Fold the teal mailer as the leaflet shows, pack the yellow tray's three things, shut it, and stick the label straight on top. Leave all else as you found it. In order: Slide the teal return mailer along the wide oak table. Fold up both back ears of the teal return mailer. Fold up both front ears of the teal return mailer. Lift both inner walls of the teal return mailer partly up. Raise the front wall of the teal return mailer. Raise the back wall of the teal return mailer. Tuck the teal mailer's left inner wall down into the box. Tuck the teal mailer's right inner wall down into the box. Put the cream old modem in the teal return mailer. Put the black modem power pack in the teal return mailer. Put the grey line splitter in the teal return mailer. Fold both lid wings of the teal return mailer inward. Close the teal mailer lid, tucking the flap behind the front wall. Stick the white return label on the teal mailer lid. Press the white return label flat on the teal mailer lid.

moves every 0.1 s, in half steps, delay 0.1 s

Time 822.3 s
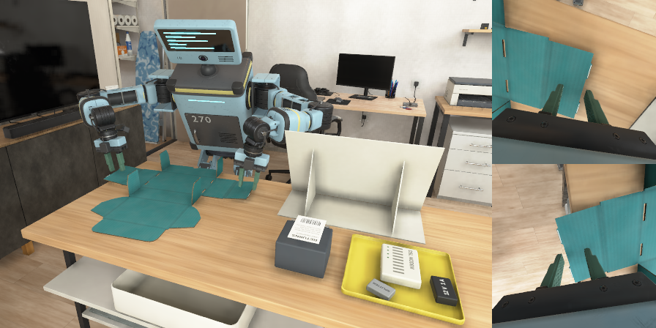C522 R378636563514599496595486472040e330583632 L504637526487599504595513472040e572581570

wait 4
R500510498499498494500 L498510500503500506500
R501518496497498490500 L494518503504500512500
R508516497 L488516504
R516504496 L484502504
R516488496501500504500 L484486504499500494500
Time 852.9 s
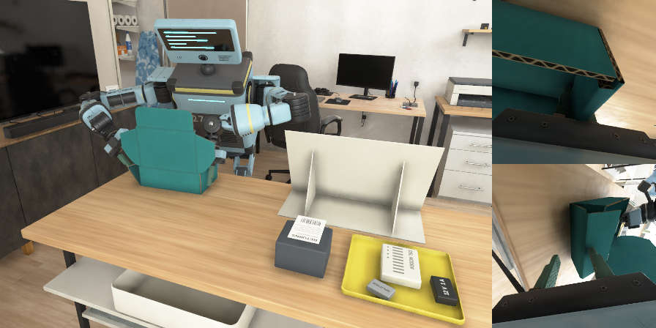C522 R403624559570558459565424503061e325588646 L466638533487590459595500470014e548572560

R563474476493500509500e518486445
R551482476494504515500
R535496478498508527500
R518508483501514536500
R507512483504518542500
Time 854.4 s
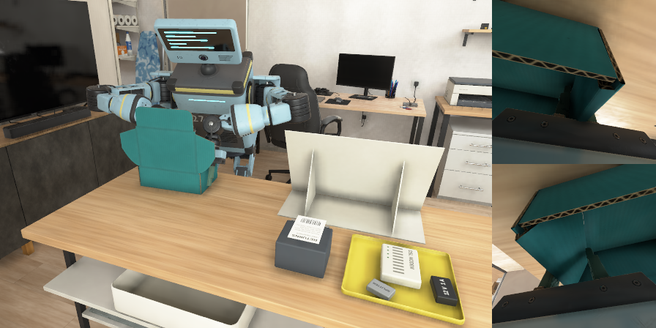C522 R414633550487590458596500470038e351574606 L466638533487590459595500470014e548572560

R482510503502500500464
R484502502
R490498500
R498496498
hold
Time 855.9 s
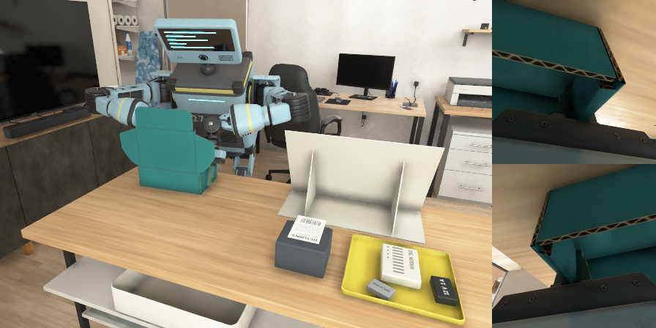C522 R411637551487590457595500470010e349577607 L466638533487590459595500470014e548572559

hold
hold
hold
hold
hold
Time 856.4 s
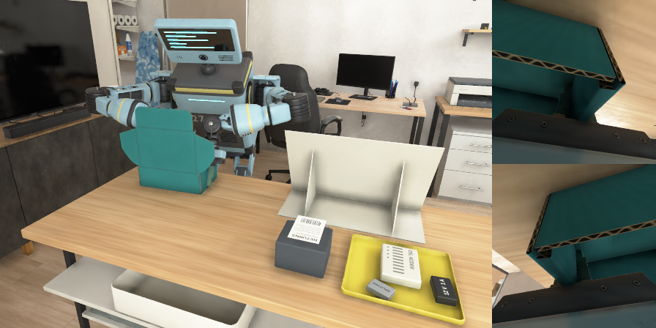C522 R411638551487590459595500470010e349576607 L466638533487590459595500470014e548572559

R499516496498498502516 L498510500498500500512
R502502500 L499502506
R506468511496500501500 L503470520
R510432529 L509434533
R513406543e493448509 L511406543496500503500e520446511
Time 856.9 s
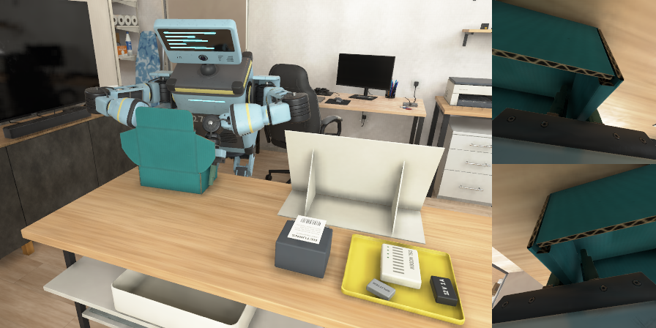C522 R412633552488590459595500470026e348573608 L467634535488590459595499470026e550569560

R513408545e495446509 L523406543498498500504
R508442527e501466504 L566428522500494500500
R503480510e498486502 L615454499502490502503
L639470485504488501500
L643470484504486501504
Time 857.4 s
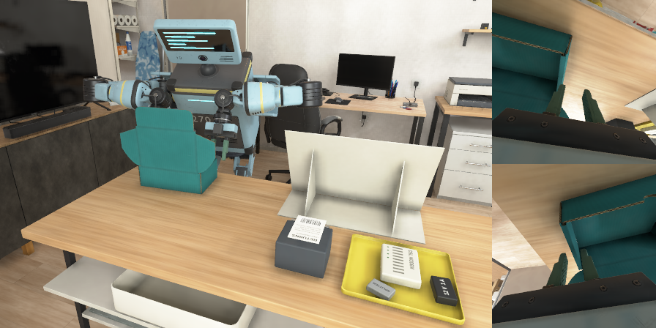C522 R414618560487590458595500470026e348565609 L485615540489590458597501475033e571561571

L640470487504486499500
L640468487504486499504
L641468484504486499500
L641468484504486499504
L642470486502488502500
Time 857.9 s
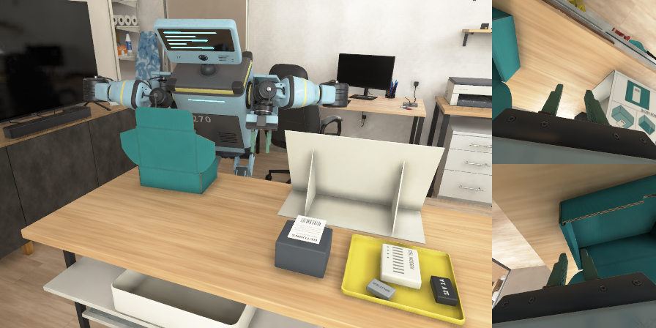C522 R414618560487590458595500470026e348565609 L522606536494591460599502488045e596568594

L642470486502486502504
L635470485504484499500
L627472487504480499518
L604478490508466501500
L578484494510450500523
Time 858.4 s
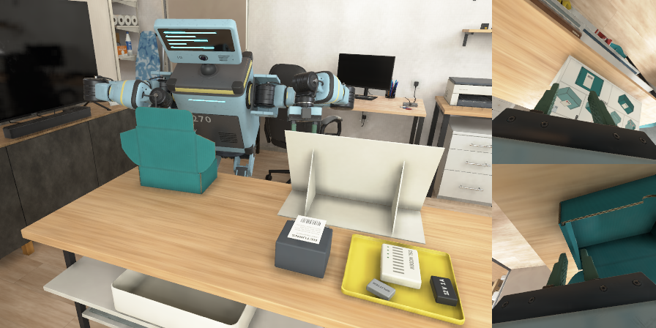C522 R414618560487590458595500470026e348565609 L556599532498592462600503501063e604572609

L560488495512440500500
L554490498514436502524
L553490500514436502500
L548490499512440500500
L530494499508462501500e493488491
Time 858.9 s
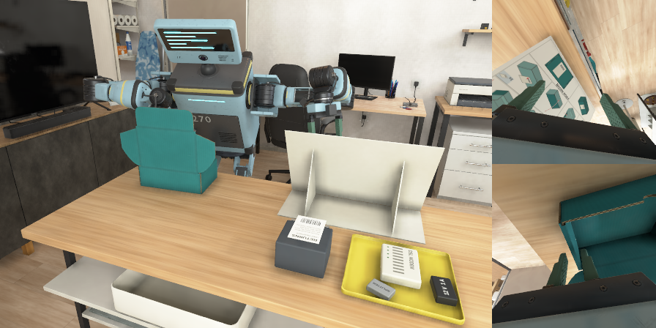C522 R414618560487590458595500470026e348565609 L575595532514597478582501557105e602571605

hold
hold
hold
hold
hold
hold
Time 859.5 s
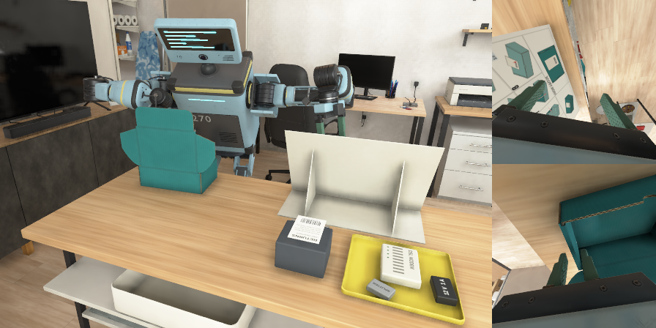C522 R414618560487590458595500470026e348565609 L578595532516597482576500565105e602569605

R498498500
hold
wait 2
R502496500e500512498 L500496500
R500486500e500520498 L500484500e500494498
R500470500e500520500 L500470500498500500500e498484498
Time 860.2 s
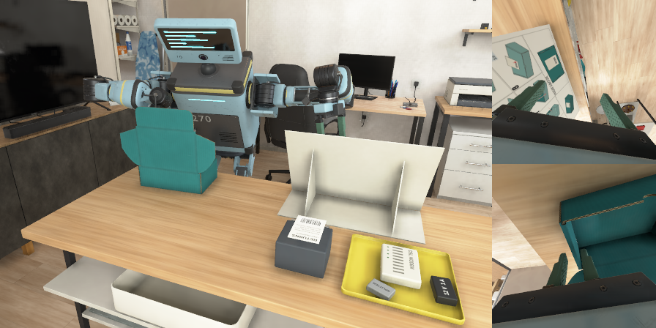C522 R414617560487590458595500470026e348566609 L578594532516597482576500565105e602569605

R500456500498500500500e502512500 L498458500e499478494
R500452500e506504501 L500452500e497476490
R500454500e506494501 L500454500e497472494
R500458500e507488503 L500458500e498468498
R500456500e507482503 L500456500e498464498
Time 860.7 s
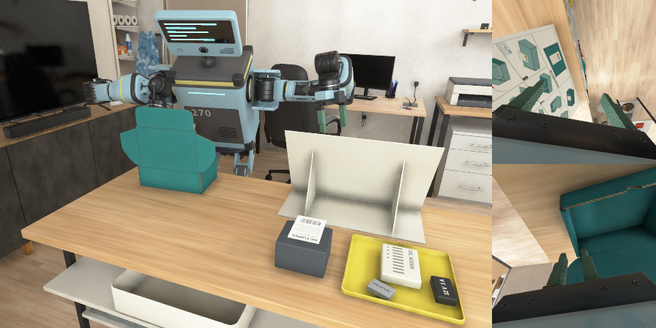C522 R414606560487590457596500470026e348568609 L577583532516597481576501565105e601563603

R500458500e507480505 L500460500e498466498
R500458500e507480505 L500458500498500500500e498466500
R500458500498500500500e507478507 L500458500e498466500
R500460500e507478507 L500456500e496464499
R500462500e509480507 L500462500e496466499
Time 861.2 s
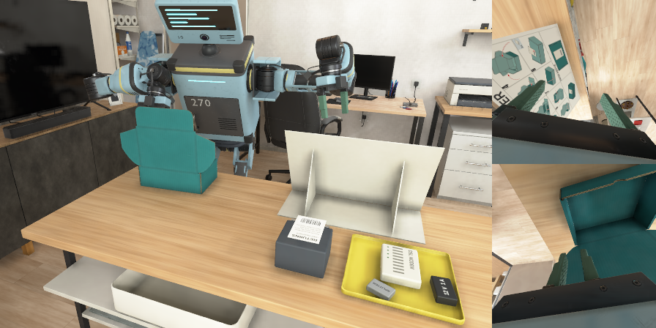C522 R414594560487589457596500470026e350562610 L578571532516597480576501565105e600554603

R500466500e509484509 L500466500e496470499
R500464500e512486510 L500466500e496470499
R500474500502500502500e512492514 L500474500502500500500e494472499
R500492502e514506514 L500490498e494482499
R500504500502500500500e509518509 L500502498502500500500e496498499
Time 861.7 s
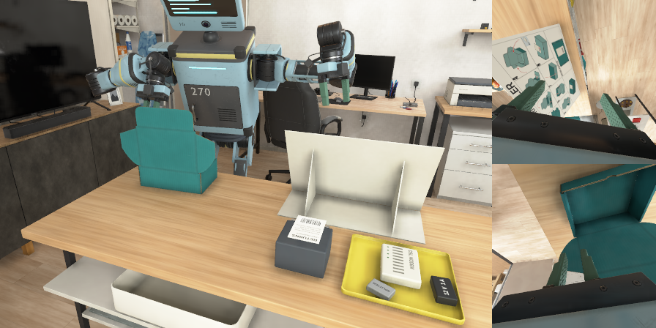C522 R414585560487589457596500470026e353558613 L578562532516597481576501565105e599546603

hold
hold
hold
hold
hold
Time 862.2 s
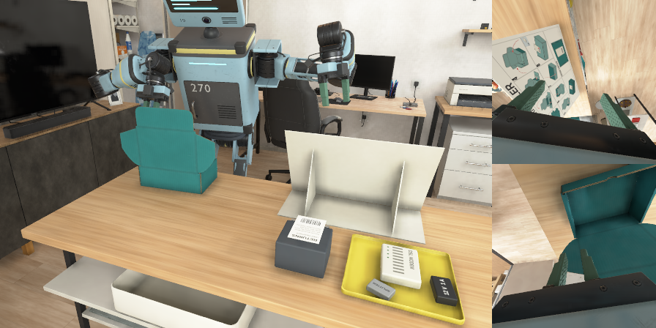C522 R414585560487590458596500470026e354561614 L577562532516597482576500565105e598546602

B500501499
B499503498
B498505497
B497506495
B496508494
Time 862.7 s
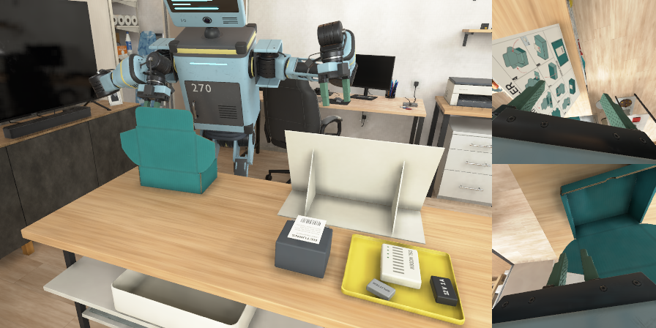C522 R414585560487590458595500470026e355560615 L578562531516597481576500565105e599546602

B496510493
B495511492
B494512491
B494514490
B494516488
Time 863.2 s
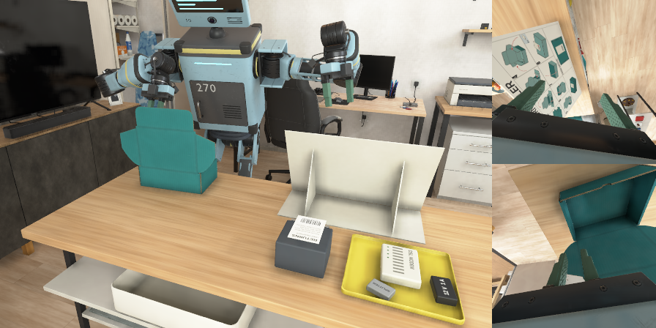C522 R417585563486590459594500467026e359560619 L580562529515597481578500563105e603546599

B493517487
B492518486
B491520486
B490522485
B490523483
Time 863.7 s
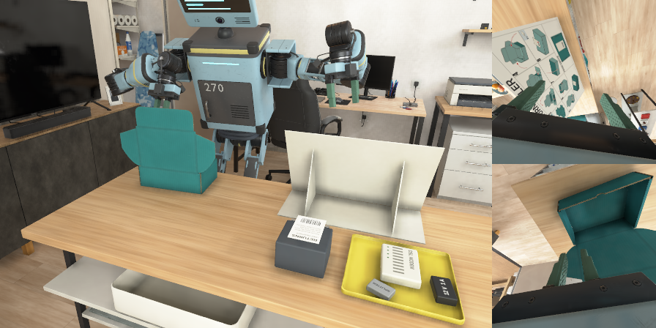C522 R423585568483590459592500462026e369560628 L583562525514597480581500558105e611546593

B490524482
B489525481
B489527480
B488528479
B488529479
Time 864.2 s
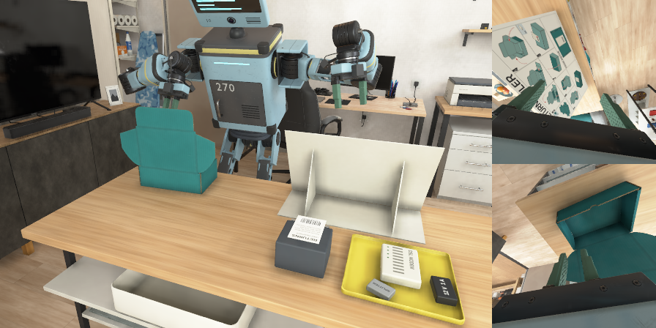C522 R430585574480590461589500455026e381560637 L587562519513597479585500552105e619546585

B487530478
B487532477
B486533476
B486533476
B485534475
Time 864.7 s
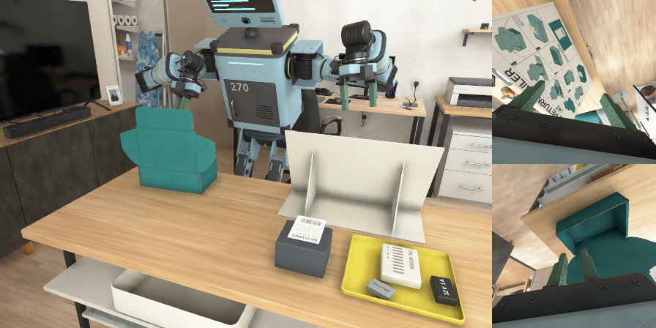C522 R440585580477590463585500447026e396560647 L592562512511597478590500544105e630546575

B485536474
R500500500 B485537473
B485537473
B484538472
B484539472
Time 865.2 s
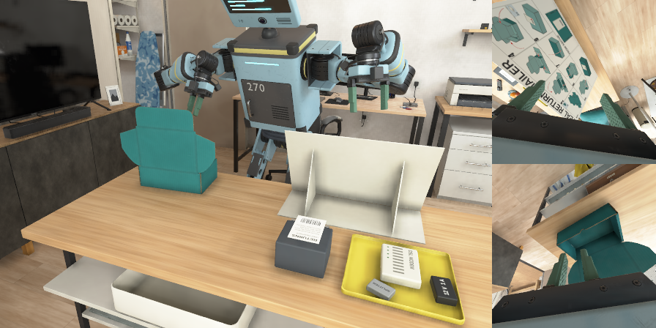C522 R451585586474590465580500440026e411560656 L596562504509597477593500536105e638546565

B484539471
B483540471
B483541470
B483541470
B483541470
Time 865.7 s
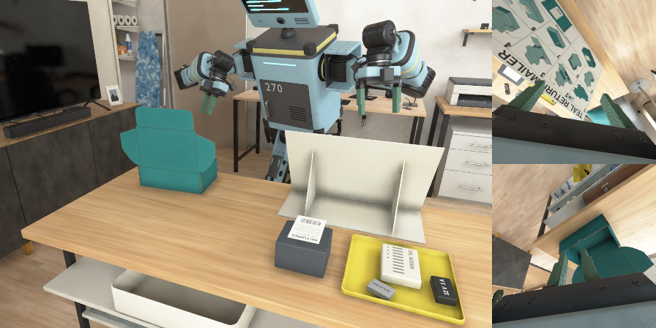C522 R466585592470590468572500431026e437560667 L600562493506597476597500525105e650546547

B483542470
B483542470
B482542469
B482541469
B483542469
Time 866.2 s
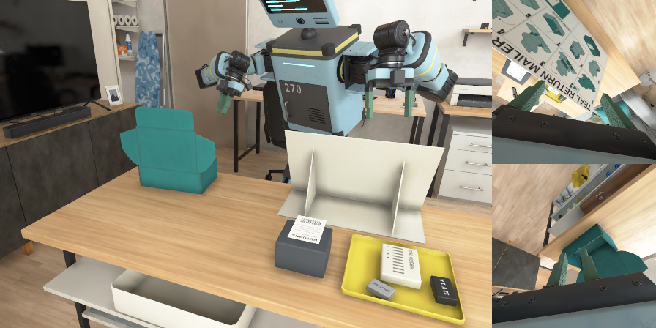C522 R479585595466590471565500424026e456560672 L602562483504597476599500515105e657546534

B483543469
B483543469
B482542469
B482542469
B483542469
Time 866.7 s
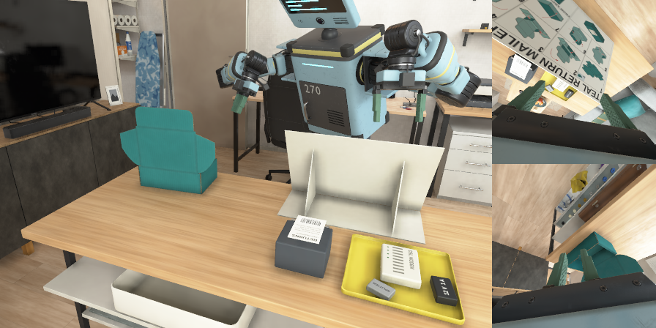C522 R494585597463590476555500417026e480560677 L604562472501597476600500503105e664546516

B483541470
B483541470
B483540471
B484540471
B484539471
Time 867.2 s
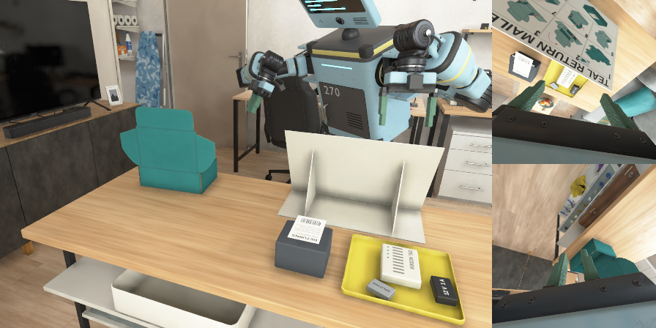C522 R511585598461590480545500411026e509560678 L604562460498597476600500491105e669546494

B484539471
B484538472
B484538473
B484537473
B485536474
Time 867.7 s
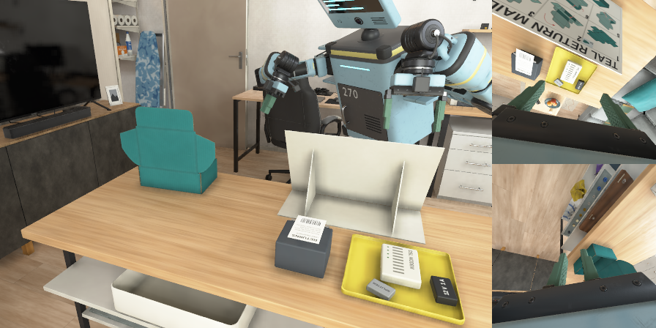C522 R525585597459590484535500406026e531560677 L603562450495597476598500480105e671546477

B486535475
B486534475
B486532476
B486532476
B487531477
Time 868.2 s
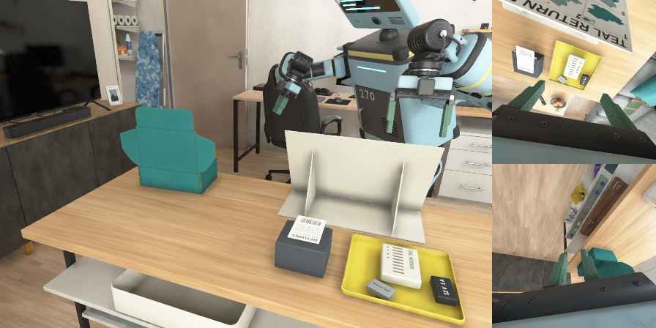C522 R535585595458590488527500404026e547560675 L601562442493597477596500472105e672546465

B488529478
B488528480
B488527481
B489526481
B489525481
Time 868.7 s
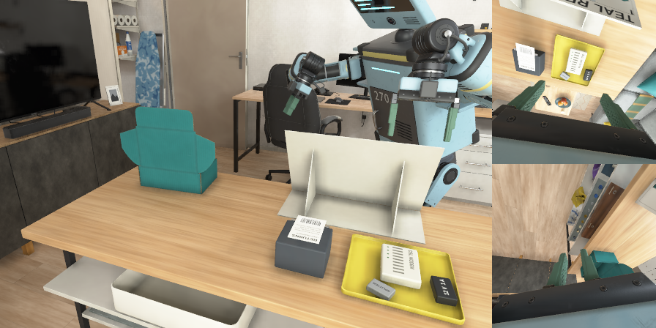C522 R547585592457590492519500402026e566560670 L599562434491597477593500464105e671546449

B490523483
B491522484
B491521485
B492519486
B493517487
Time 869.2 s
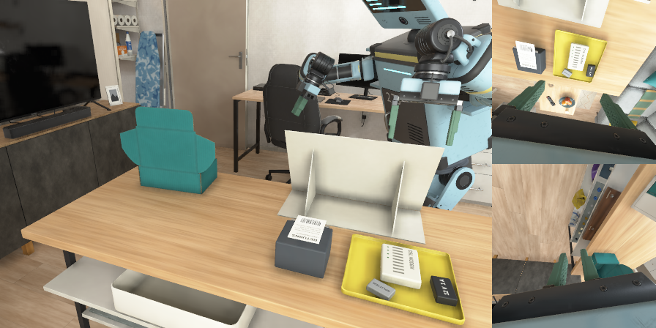C522 R553585590456590494514500401026e576560667 L597562429490597478591500459105e670546441

B493516488
B493514489
B494513491
B495511492
B496510493
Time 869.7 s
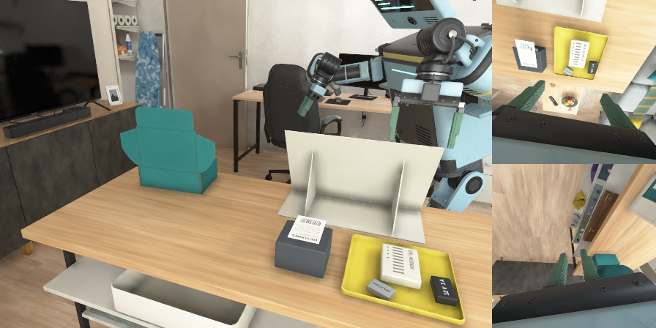C522 R559585588456590496509500400026e586560663 L596562425489597478589500455105e669546433

B497508494
B497507495
B498505497
B499503498
hold
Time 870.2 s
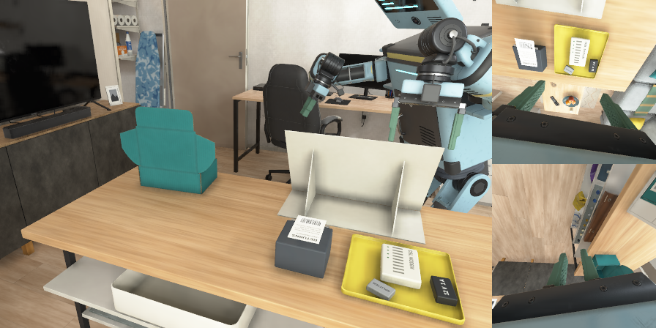C522 R561585586456590497508500400026e589560662 L595562424489597478589500454105e668546431

hold
hold
hold
hold
hold
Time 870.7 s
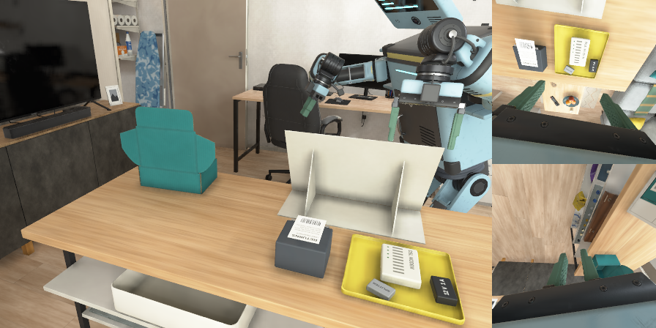C522 R561585587456590497508500400026e589560662 L595562424489597478589500454105e668546431

L500510500
L499558496500496500500
L500612490502494498500
L501642486502492498500
L501642486502492498500
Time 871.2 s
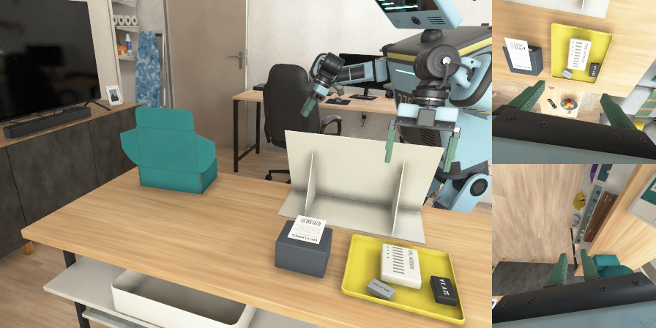C522 R561585587456590497508500400026e589560662 L595582422490597479590500457105e674548430

L501642488502492500500
L501640488502492500500
L501640488502492498500
L501630488502494498500
L500584492502496500500e495514503
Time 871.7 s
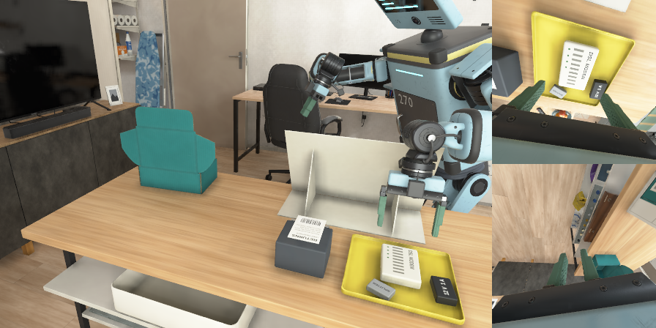C522 R561585587456590497508500400026e589560662 L595620419493598480593499463105e675556431

Le500498500
L500498500
hold
hold
hold
hold
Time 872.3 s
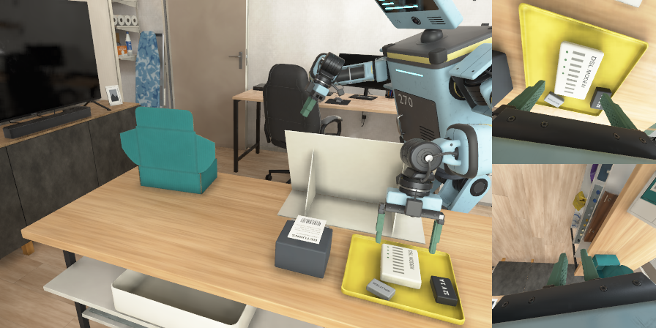C522 R561585587456590497508500400026e589560662 L595623418493598481593500464105e675556431

L500498500
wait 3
L501528504
L503556507500502500500
L503564505
L500550500
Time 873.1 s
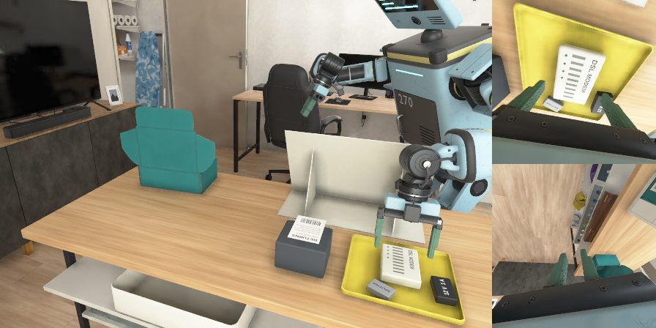C522 R561585587456590497508500400026e589560662 L595630419492598481593500463105e674559431

L500538500
L500528500
L500516500
L500508500
hold
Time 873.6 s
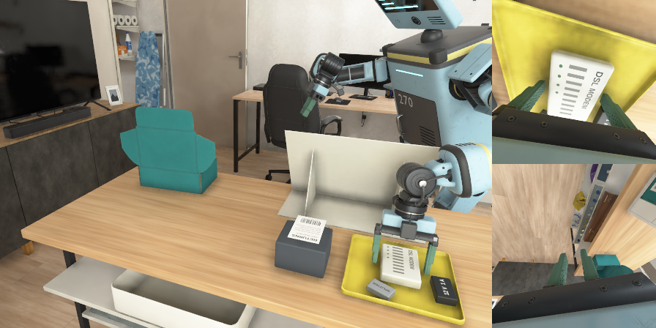C522 R561585587456590497508500400026e589560662 L595638419492598481593500463105e673561432

hold
L500500500500500500466
hold
hold
hold
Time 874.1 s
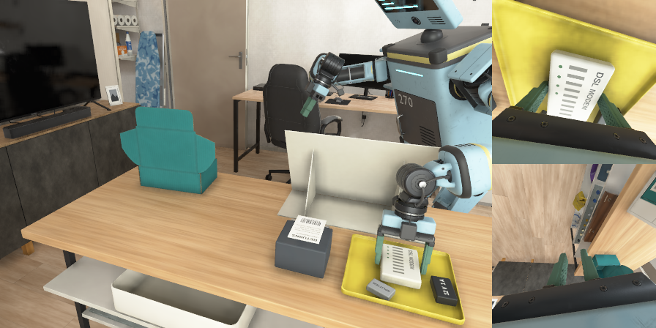C522 R561585587456590497508500400026e589560662 L595639419492598481593500463085e673561432

hold
hold
L500488500
L500472500
L500446500
L500422500
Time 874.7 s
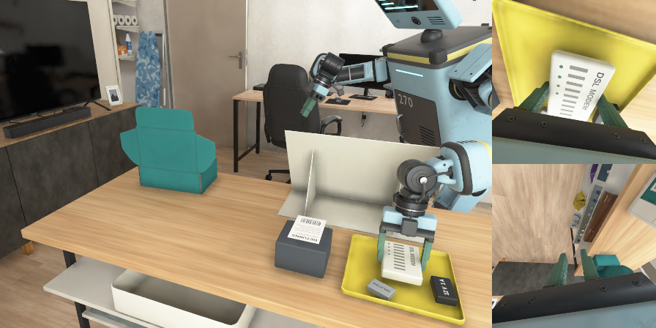C522 R561585587456590497508500400026e589560662 L596635419493598481593500463084e673560432

L500402500
L500388500
L502384500
L502390500
L500434500
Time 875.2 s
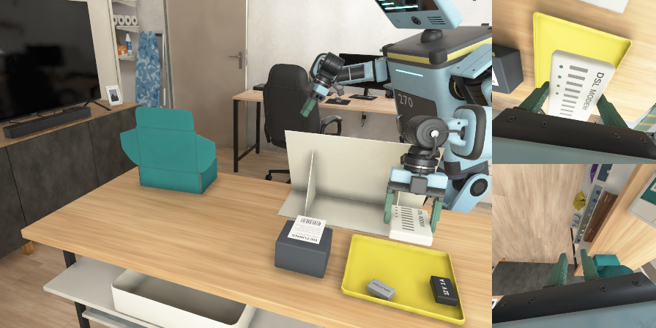C522 R561585587456590497508500400026e589560662 L596604419492598481593500463084e677551430

L500476500
hold
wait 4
L500500500
hold
hold
